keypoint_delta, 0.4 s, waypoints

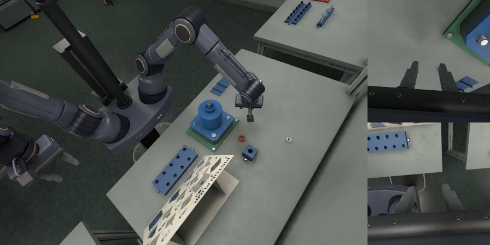R -440 446 152, 0 100 0, -66 0 -75, 50. L 161 756 511, 7 94 33, -98 0 21, 38. Base. Camera 1649, -17 84 51, 98 19 0

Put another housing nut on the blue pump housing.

R500500500500500501500500501 L495524583519500506513499486 B500500500
